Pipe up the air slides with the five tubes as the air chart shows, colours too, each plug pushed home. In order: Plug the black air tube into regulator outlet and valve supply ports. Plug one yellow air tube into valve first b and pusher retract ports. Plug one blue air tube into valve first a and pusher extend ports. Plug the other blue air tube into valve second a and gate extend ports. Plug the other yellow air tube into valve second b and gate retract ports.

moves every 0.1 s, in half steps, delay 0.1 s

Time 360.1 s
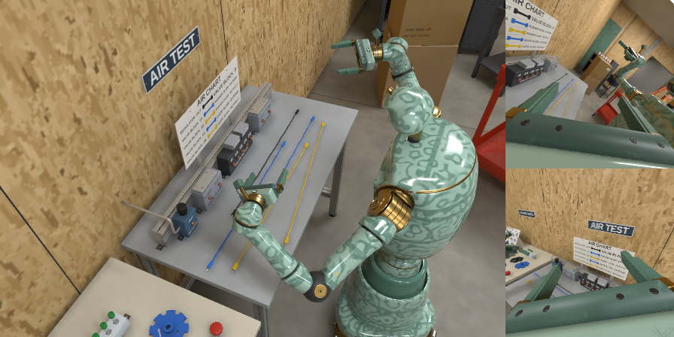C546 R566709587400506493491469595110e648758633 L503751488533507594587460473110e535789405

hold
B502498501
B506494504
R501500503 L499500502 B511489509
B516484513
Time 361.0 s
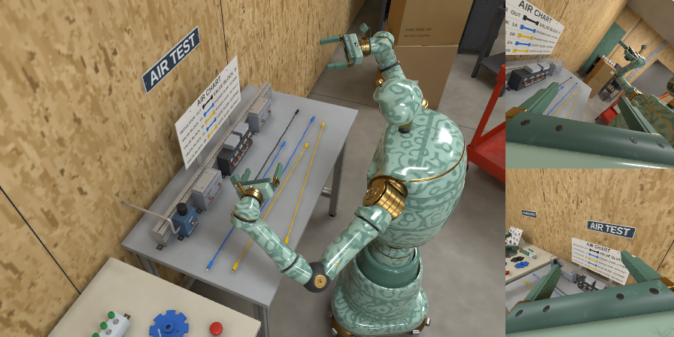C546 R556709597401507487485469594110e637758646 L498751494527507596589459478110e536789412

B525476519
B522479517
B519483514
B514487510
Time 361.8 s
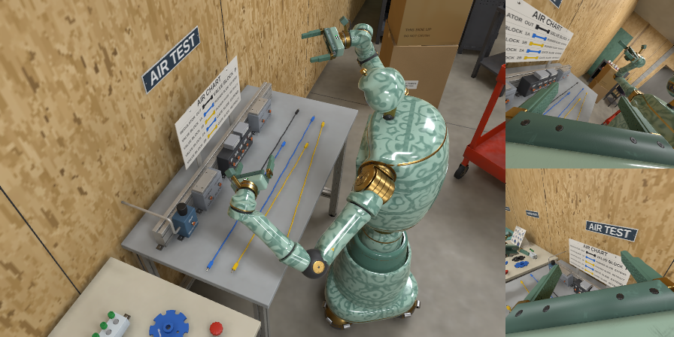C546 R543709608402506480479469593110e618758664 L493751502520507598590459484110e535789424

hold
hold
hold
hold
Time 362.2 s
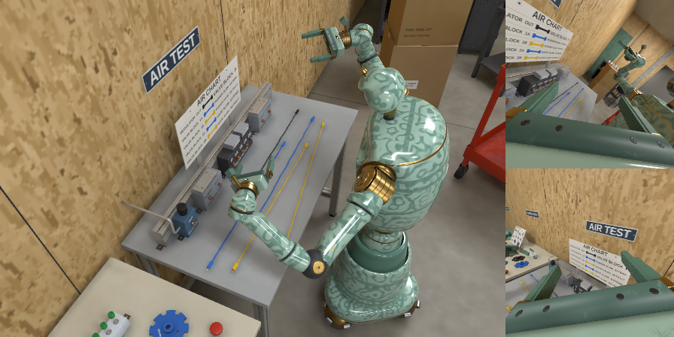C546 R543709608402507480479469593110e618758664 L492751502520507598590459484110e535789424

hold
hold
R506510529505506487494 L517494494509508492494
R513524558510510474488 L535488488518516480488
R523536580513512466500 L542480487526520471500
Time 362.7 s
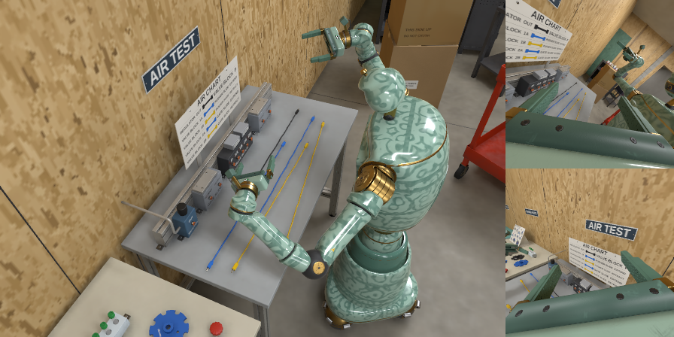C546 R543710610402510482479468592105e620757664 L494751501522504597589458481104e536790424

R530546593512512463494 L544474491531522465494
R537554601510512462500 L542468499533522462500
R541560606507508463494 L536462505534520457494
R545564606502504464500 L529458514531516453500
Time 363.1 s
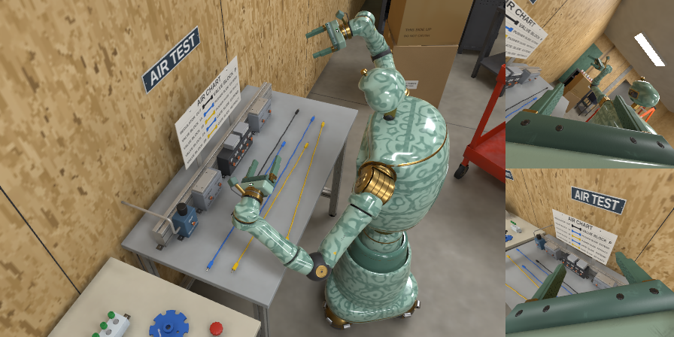C546 R549719629407537492478466591092e635754665 L503746499534476591572444459092e539800428

R546564605497502468494 L520458525530512451494
R544564601494502474500 L510460535527510449500
R541566597490500481494 L500464544522508446494
R537566593485500489500e571482469 L488472553517504445500
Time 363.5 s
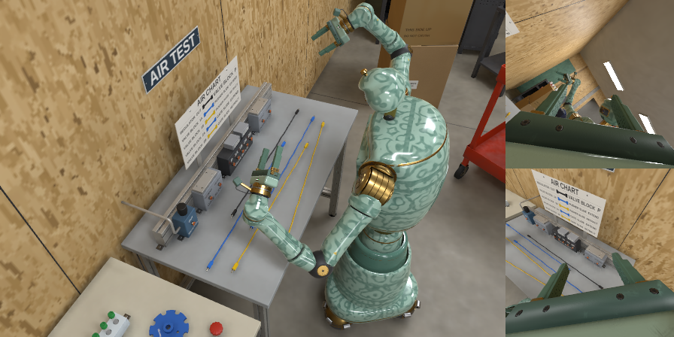C546 R558733652418557492472473592080e655752660 L507737504528446580544434440080e543811437

R533566588481502496494e552490474 L480482563512502447494
R523564580479504504500 L471492571506500448500
R518564573480506511494 L463500578504500449494
R513560563479510516500 L456512581498496451500
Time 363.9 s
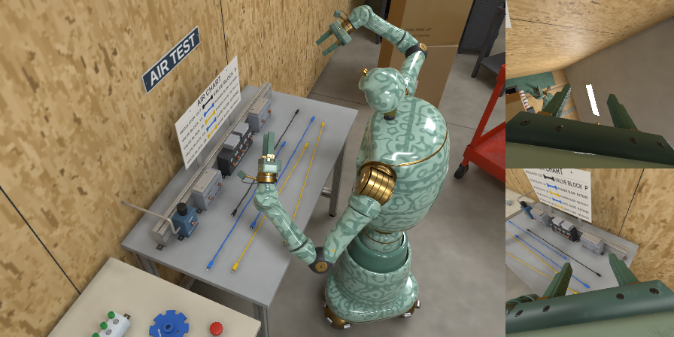C546 R564748671420558484472487595068e668749654 L503733518505433574515428433068e544816444

R506558554477514519494 L452522583495494453494
R501556547478518522500 L451532582491490456500
R497556542478522522494 L449542581485488457494
R492556534478526522500 L448556574482486460500
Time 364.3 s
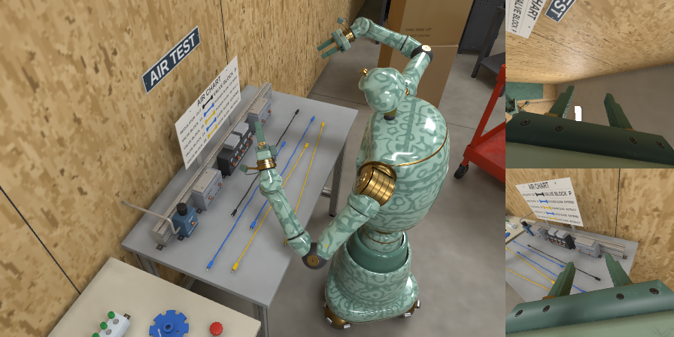C546 R566760684411543484482499598056e673751652 L493737536480437575491425435056e539813446

R487556527478530522494 L449566565480486463494
R482558524476534521500 L448574558476484466500
R476558521474536517494 L448580551469484469494
R470558515473538515500 L450588543464484470500
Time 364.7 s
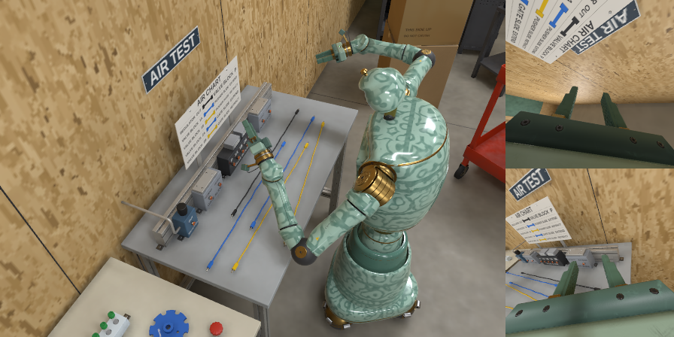C546 R563773691403526499503516599044e675756650 L482750551457457580476421444044e529802444

R464558511471538511500 L453594533460486473500
R457556510468538507500 L461596524457486475500
R453554510468538503500 L465596517454488476500
R448554507469538501500 L472598509449490476500
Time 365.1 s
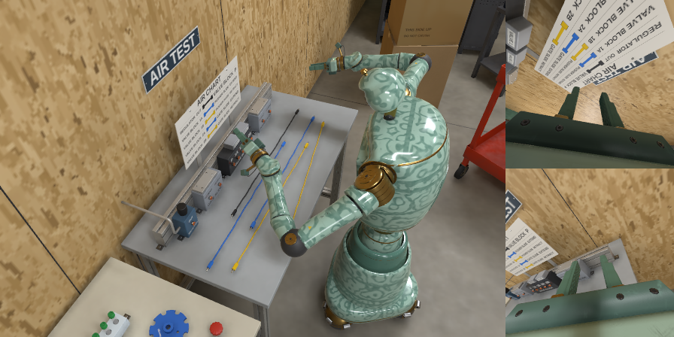C546 R555786695404520521527538588038e672761652 L473770559443489582464414464038e521787444

R445552503469538498497 L478596502446492478497
R444548501469538498497 L484590491444492477500
R443548495470540497500 L488584484444492477500
R448542491472540493500 L494574478445492475500
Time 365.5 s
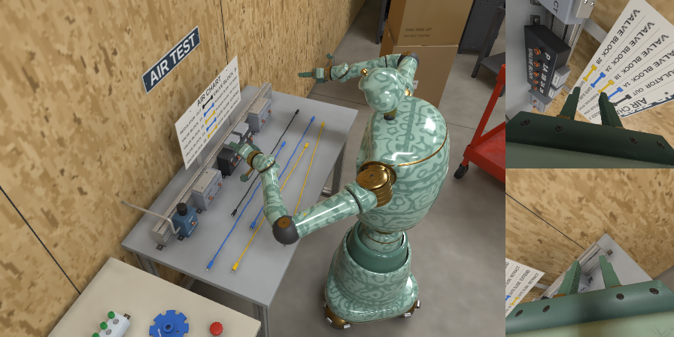C546 R544798697414528541550556566035e659761659 L468791559439529574451413495035e515773447

R453538485472538489500 L497568473445492475500e481436537
R459532479474538485500 L500560468445492475500
R465528476475540479500 L499554461446490474500
R476524473477540475500 L502546455448490475500
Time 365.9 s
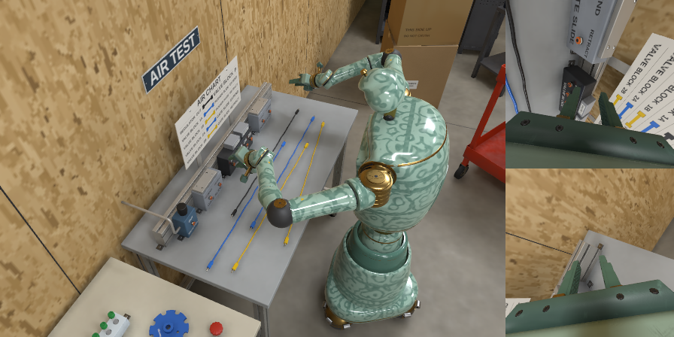C546 R535808695431545557570562535035e641760664 L466806553444565551437426525035e511760454

R486522469477538471500 L504542452447488476500
R493520464478536469500 L506536448447486476500
R499520461479536468500 L507532447447486476500
R508522458480538466500 L507530447447484479500
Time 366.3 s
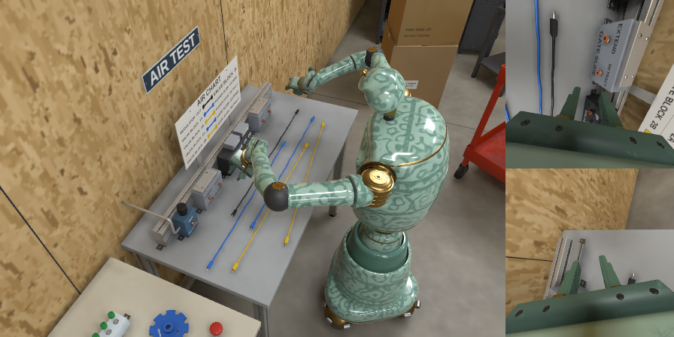C546 R532814689461567563588548503035e622757665 L467815542454588515424452543035e509752465

R511522456480538463500 L507528447447484479500
R515524453481538461500 L507526447449482480500
R516524452482536462500 L509524448450482483500
R513522450486528469500 L508520454457486487500
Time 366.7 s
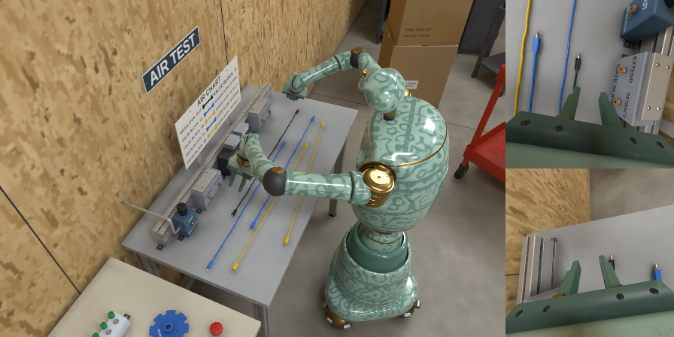C546 R535820680499582558594520473035e604755661 L468821530468592475413483547035e509750478

R510520450491522476500 L506518462468488491500
R504510468495512488500 L504512477482492495500
R501502487498504496500
hold
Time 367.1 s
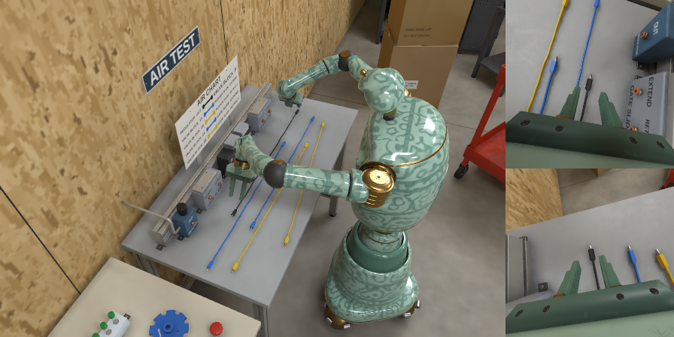C546 R537824671523584550590501457035e593755656 L468825522478585452409500541035e510752487

hold
R508518514e503504502 L494518487500502500490
R515536527 L487536474
R515546530 L486548471502502501500
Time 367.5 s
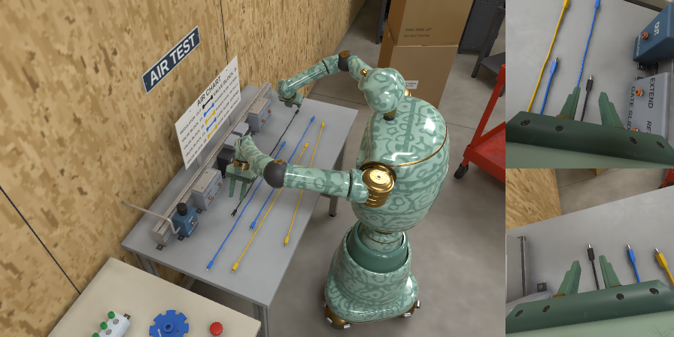C546 R538825672523584549590500457035e593755656 L468826521478584451409501542025e510753487

R511548525 L489550475
R509546517 L494546483502502501500
R505538507 L496538491
R503528502 L499528497500502500500
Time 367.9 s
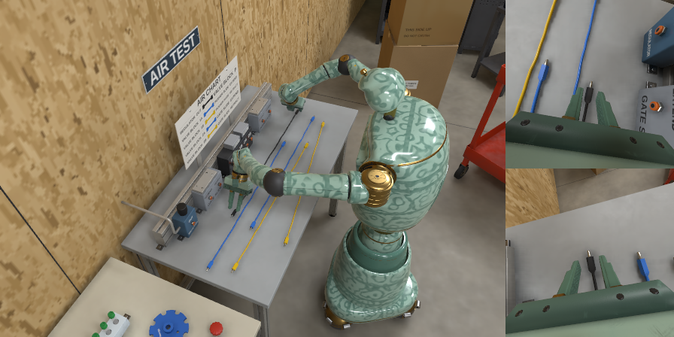C546 R541836678523584549590500456035e594761656 L465837516477585452410500543025e509760484

R502518501 L501518498
R501510498 L501508498
L500502500
hold
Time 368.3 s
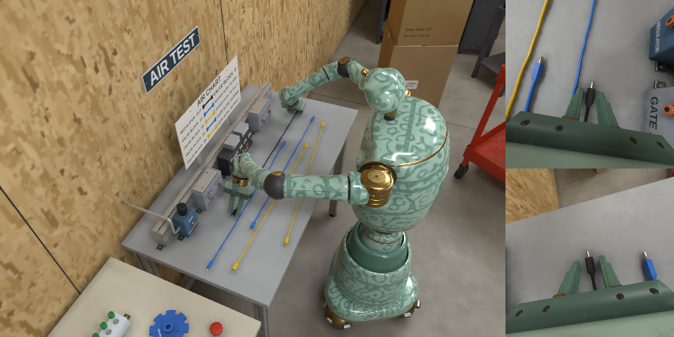C546 R541839678523584549590501457035e593763656 L465841515477585452410500544025e510763484

hold
L499502502
L498504503
L496506502
R501508498
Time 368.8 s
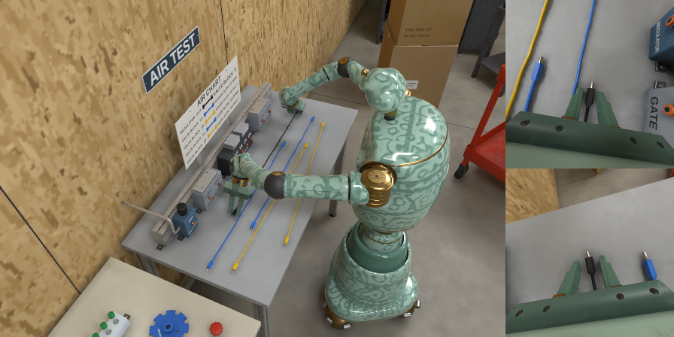C546 R541839678523584550590501457035e593763656 L465841515477585452410500544026e510763484

hold
hold
R501508498498502499465 L499506502502500501474
hold
hold
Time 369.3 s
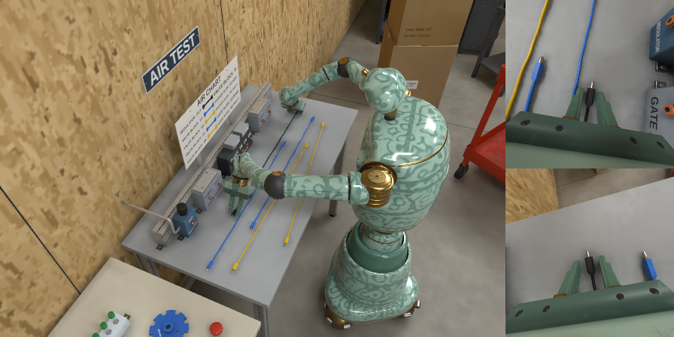C546 R541839678523584549590501456018e593763656 L465841515477585452410501544014e510763484

hold
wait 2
R500484496 L498484503
R497458489498498499500 L499460506
R489430480499492502500 L501434505500508500500e499450486
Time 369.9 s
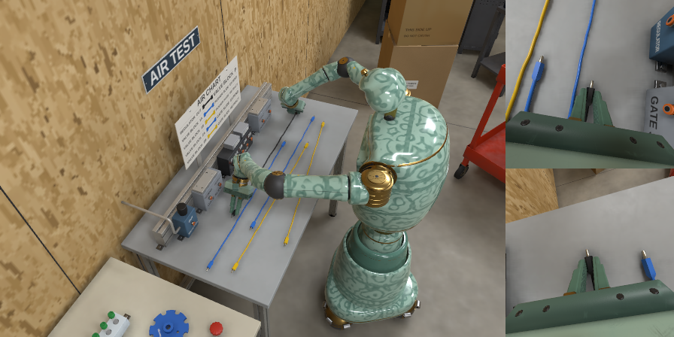C546 R541839678524584549590500456013e593762656 L465840516477585452410500544013e509763484

R484418468500486500500 L503420502500516500500
R476416457500478500500 L499416497500522500500
R467420444500472500500 L493418492500526500500
R462424433500468500500 L489424487500530500500
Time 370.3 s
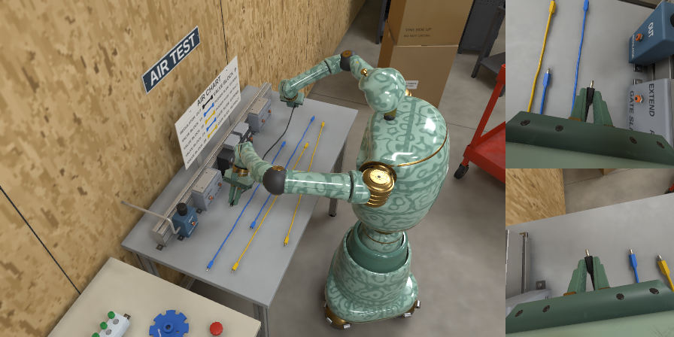C546 R537822671518584551594501466013e595754657 L465824516472585455415500553013e509752479

R460432424501468498500 L489432482500532500500
R456444420501468498500 L486444476500532500500
R454454416498470499500e463468472 L484454475500530500500
R452464410498468499500e461470468 L483464474499530502500
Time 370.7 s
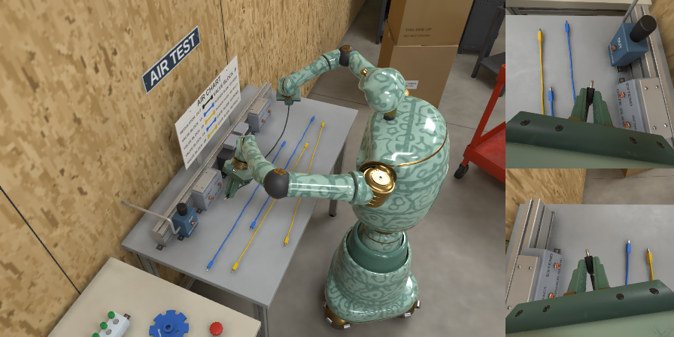C546 R528808655505584555599500490013e590746654 L462810513462585464430500571013e510744468

R451472408500468500500e455478463 L482470471499530502500
R451480405499468502500e453492462 L481480469500530500500
R448486406499468502500 L480488470500532500500
R448496406499468502500 L480496470500532500500
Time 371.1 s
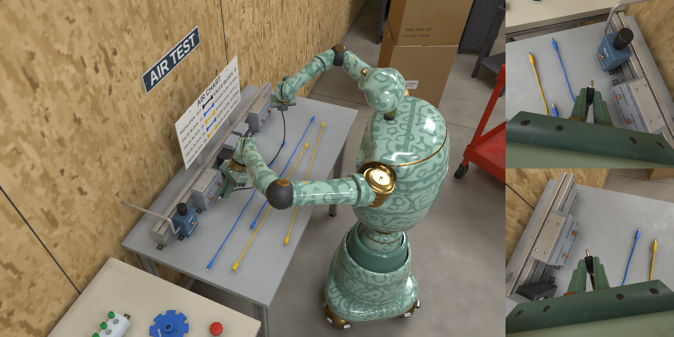C546 R518801635492584554599500514013e581742646 L458803507455585473448500585013e512744456

R449504404500468500500 L480502470499530502500
R449510404500468500500 L480508470499530502500
R448514406499468502500 L480514470500532500500
R448520406499468502500 L481520473500532500500
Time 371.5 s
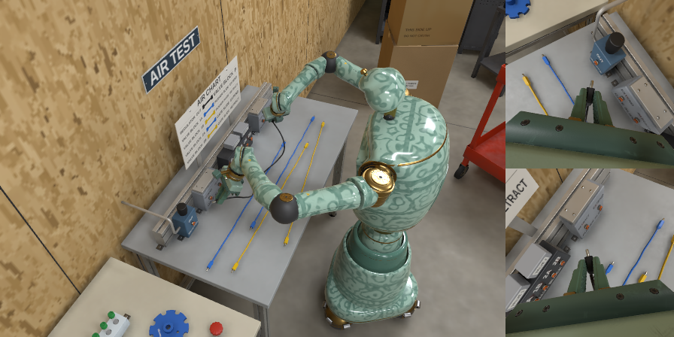C546 R506802615480584551593499537013e570743635 L454804500450585483469501595013e515748445

R448526406499468502500 L480524475502530501500
R448532410499466502500 L478530474502530501500
R448536413499466502500 L478534474500532500500
R448540413499468502500 L478540478499532502500
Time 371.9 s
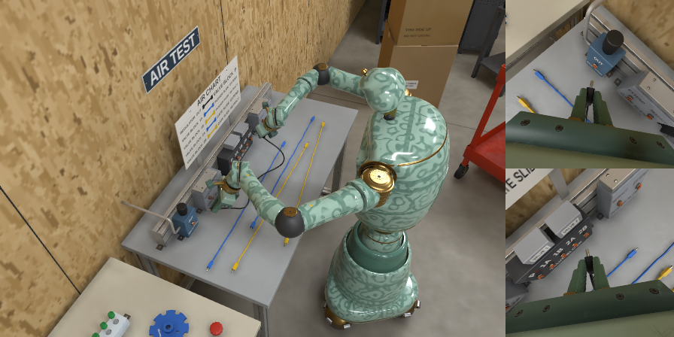C546 R495807595469584545581499558013e560750623 L449809495448585496492500600013e518753437

R448544417499468502500 L479544481499532502500
R451548428499466502500 L479546484502532501500
R456548440500466504500 L479544488502530501500
R461544455500468504500 L481542494500530500500
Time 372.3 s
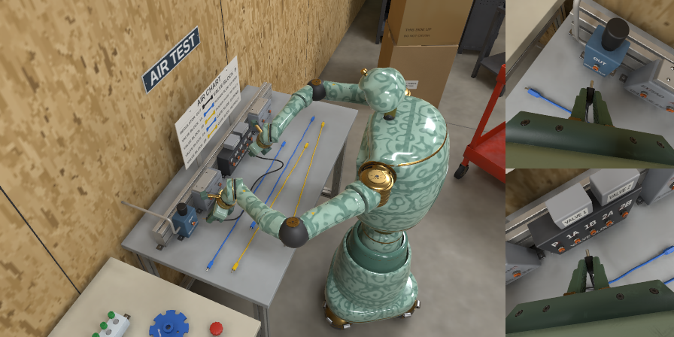C546 R483817577459584536565499576013e555760610 L444819490448585509517500599013e520759432

R468540468499468502500 L482538499500530500500
R474532481499474502500 L485532503500526500500
R481524494499480502500 L490524506500520500500e495506509
R491514500499488502500 L495512504
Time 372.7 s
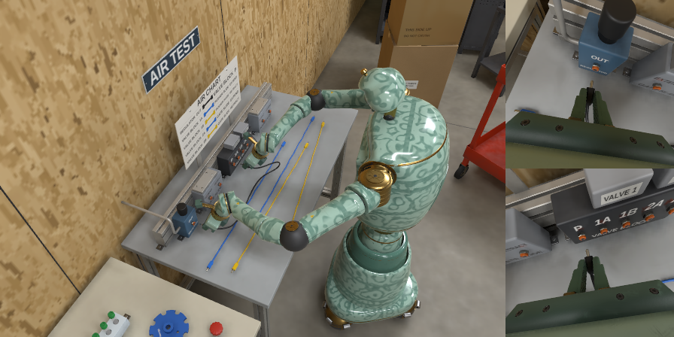C546 R476825569451584525546500589013e554768605 L440828490452585519537500593013e520764433

hold
hold
hold
L501498498500502500500
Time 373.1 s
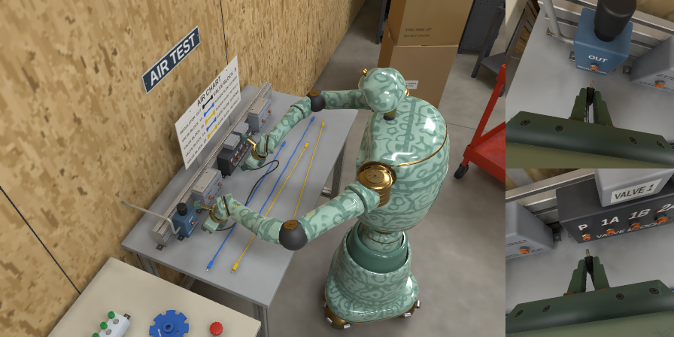C546 R475827568450583522541501591013e554769605 L439829490452585522541500591013e520764434

hold
hold
hold
hold
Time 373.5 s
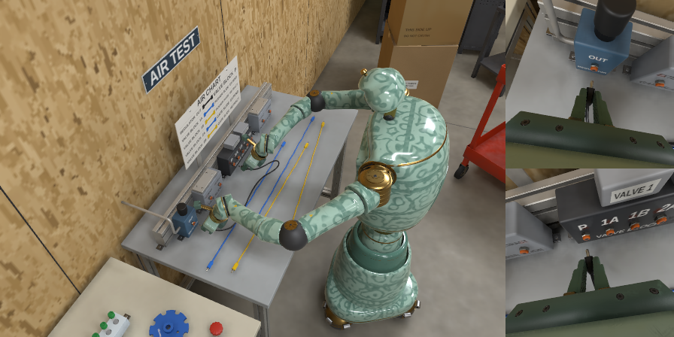C546 R475827569450583522542501591013e554769605 L439829490453585522542500591013e520764434

hold
hold
R502498501
hold
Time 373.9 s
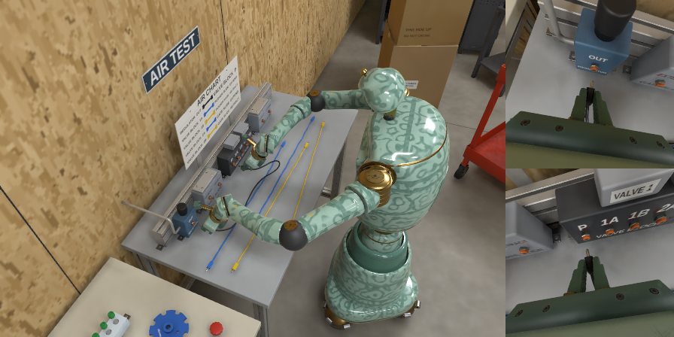C546 R475827569450583523542501591013e554769605 L439829490453585522542500591013e520764434

hold
hold
hold
hold
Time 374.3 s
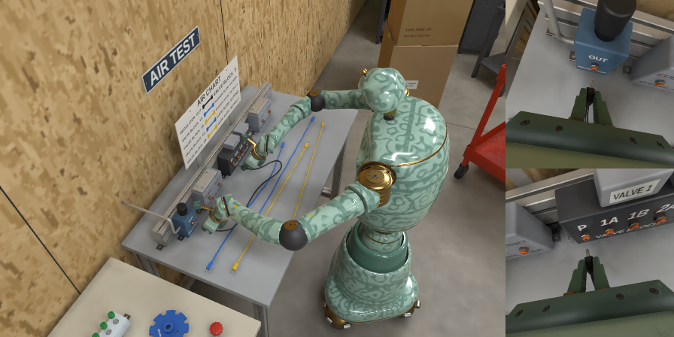C546 R475827569450583523542501591013e554769606 L439829490453585522542500591013e520764434

hold
hold
hold
hold
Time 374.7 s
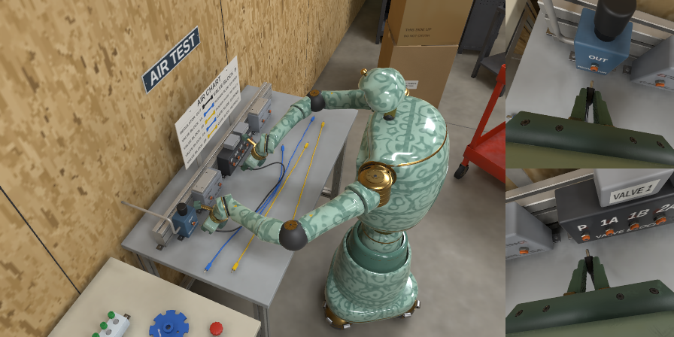C546 R475827569450583523542501591013e554769606 L439829490453585522542500591013e520764434

hold
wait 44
R490500506 L488500505499500502500
R481500512502502501500 L476500509
R481500512 L478500510
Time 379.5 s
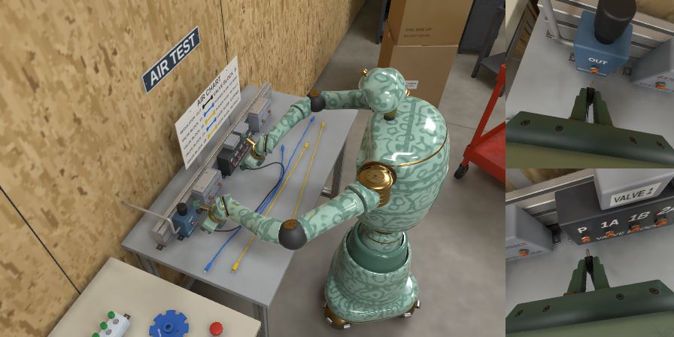C546 R473827570450583523542500591013e554769605 L437829491452585522542500591013e519764435

R483498509 L483500509
R487498506 L487498506
R490498506500500500500 L490498506
R491498504 L493496505
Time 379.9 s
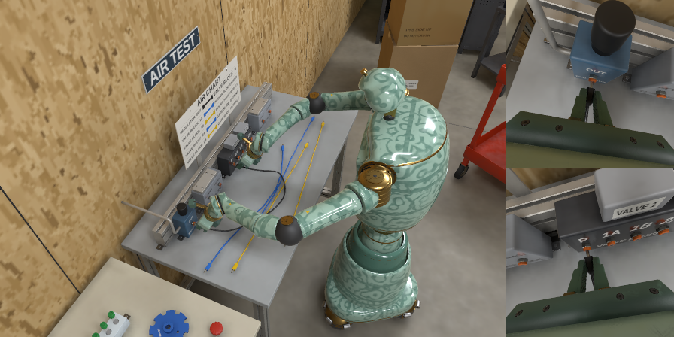C546 R470827572450583524542500591013e554770603 L434830492452585522542501591013e517765439

hold
L496496502
hold
L496496502
R494498503 L490496506
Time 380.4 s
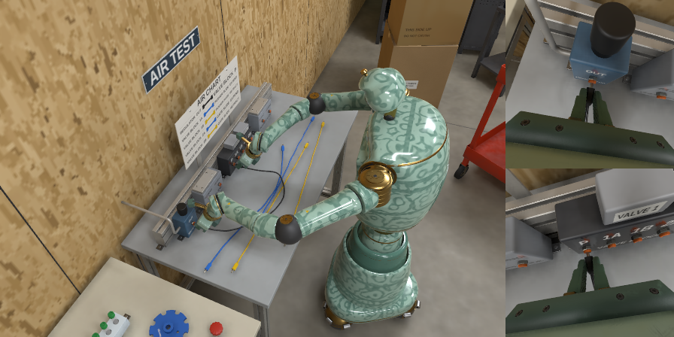C546 R469827572450583523543500591013e554770602 L433830493453585521542501591013e516765440

R487498506 L483496509
R482498508 L482496508
R478498510 L481496510
L481498510
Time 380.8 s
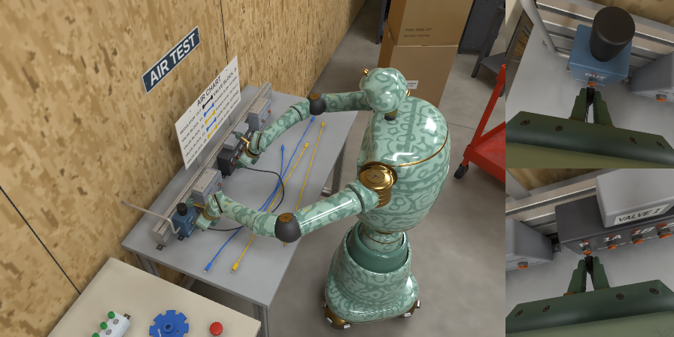C546 R468827572451584523543500590013e553770600 L432830493453586521542501591013e516765442

hold
hold
R496498502 L496498502
R503498499 L503498499
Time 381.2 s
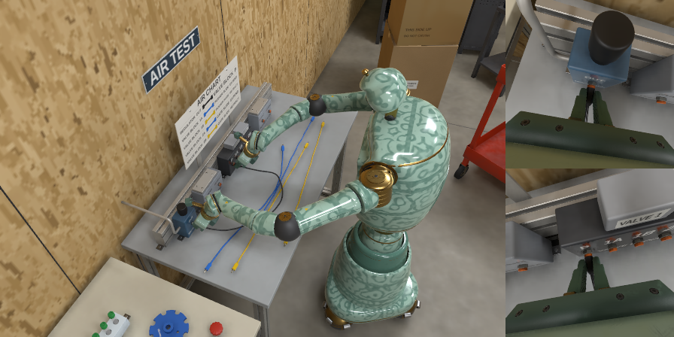C546 R467827573451584523543500590013e553770600 L431830494453586521542501591013e515766444

R504498498 L505496499
R503498499
hold
hold
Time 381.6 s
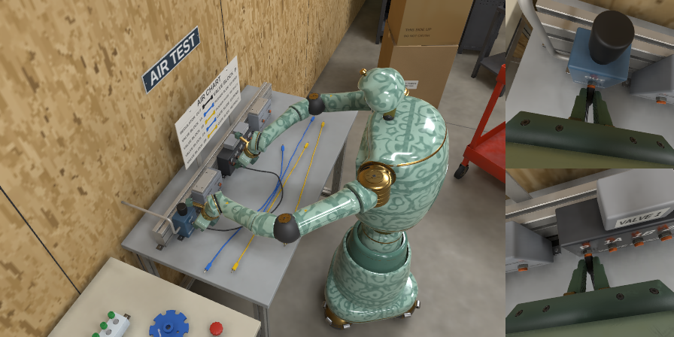C546 R467827573450583523543500590013e553770601 L431830494452585521542501591013e516765442

hold
hold
R504498498
R505496496
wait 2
R505496496500500500516 L504496500500500500516
hold
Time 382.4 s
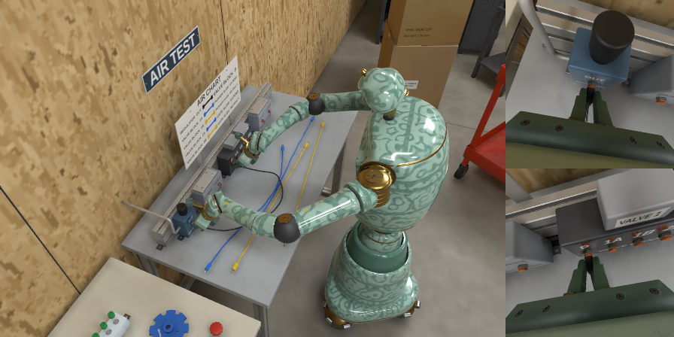C546 R467827573450583524543500590016e553770601 L431830494452585521542501591014e516765442

hold
R502500501 L501500498
R503494502 L502494497
R507482499 L506482497
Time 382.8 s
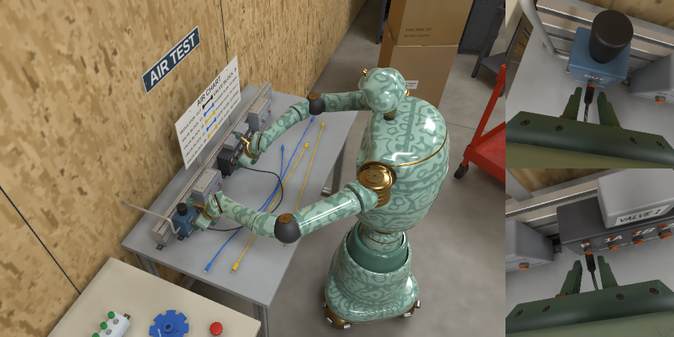C546 R468827572450583524543500590029e553770601 L431830493452585521542501591029e516765442

R514468499 L512468495
R522462501 L517462491
R530460508500504500507e504468532 L521460487500496500507
R543462513498512499500 L528460484500488500500
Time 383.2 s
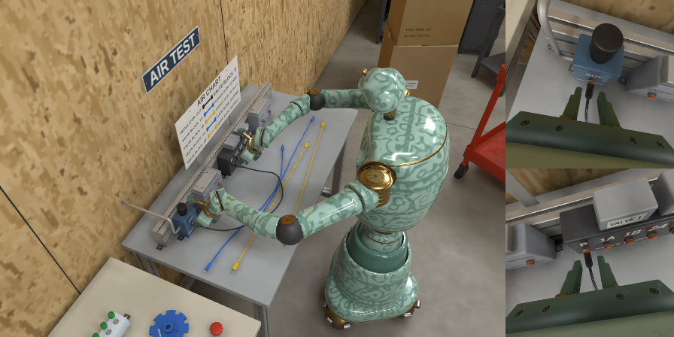C546 R471820572450583524543500590029e554767605 L434823492452585521541501591029e517763438

R554464519498524499500 L531462478500478500500
R560466525499532497500 L535468474500470500500e515474474
R565474528499538497500 L536476472500464500500
R568480530499540497500 L537480471500462500500
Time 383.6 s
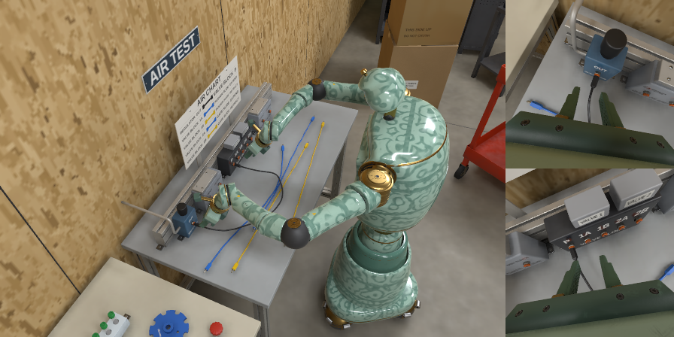C546 R483813577455584532559501581036e555760612 L441815487448585512524501597036e521758431

R569486532499540497500 L536486470501462498500
R569488532499540497500 L536488470501462498500
R569492532499540497500 L536494472498462499500
R571496533499540497500 L535496471498462499500
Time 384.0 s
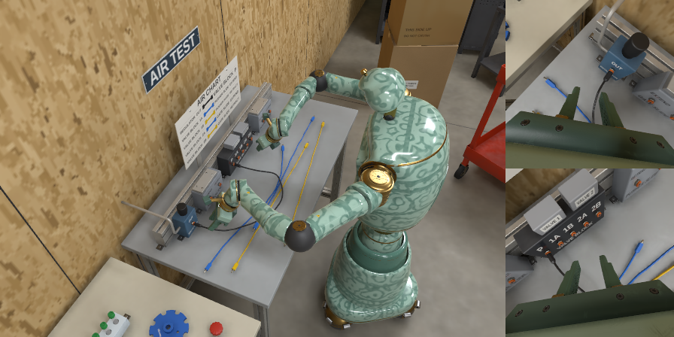C546 R498810584466584542579501561036e558753618 L448813480447585498496500600036e524755427

R571500533499540497500 L536500470500462500500
R571500533499540497500 L536502470500462500500
R569502532499540497500 L536504470498462499500
R569506532499540497500 L536506470498462499500
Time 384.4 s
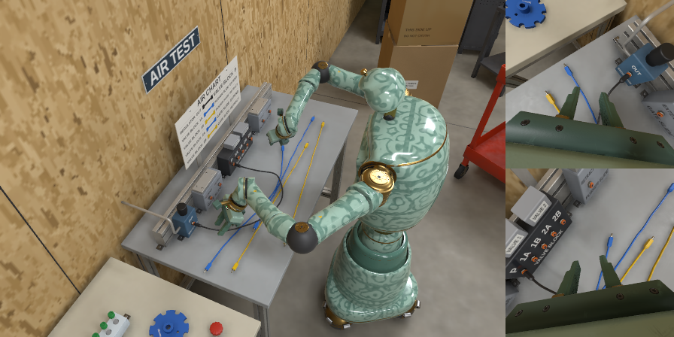C546 R513810591480585549594501535036e561745622 L456812474449584483468500595036e525754425

R569510532499540497500 L536510470500462500500
R569512532498540499500 L536514470501462498500
R567516531498540499500 L533516470499462497500
R565518532498540499500 L530516471498462499500e497490505
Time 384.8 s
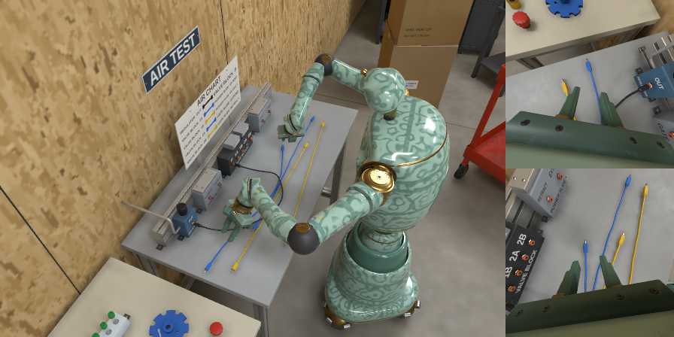C546 R527813598495586551600502507036e564739626 L463815467456584469443500582036e526754424

R557520530499540497500 L528520475498462499500
R551522524498540499500 L525520477500462500500
R544524520498540499500 L519524479500464500500
R536522518498538499500 L515524481498464499500
